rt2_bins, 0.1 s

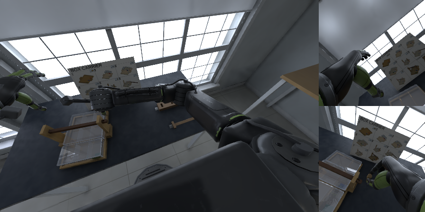R 463 136 220, 2 30 -95, 99 -10 -1, 4, tips 15 32 125, 16 58 126, 6 44 66, -10 41 59, -21 41 54. L 521 311 357, 56 -12 -82, -80 17 -57, 96, tips 15 20 118, 21 -114 120, 4 -114 121, -13 -115 117, -28 -112 97. Base. Camera 92 -21 661, 56 -20 -80, -34 -94 0

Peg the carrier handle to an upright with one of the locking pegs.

0 128 132 124 129 128 127 255 128 128 128 128 128 128 128 128 128 128 128 128 128 128 128 128 128 128 128 128 128 0 128 128 128 128 128 128 128 128 128 128 128 128 128 128 128 128 128 128
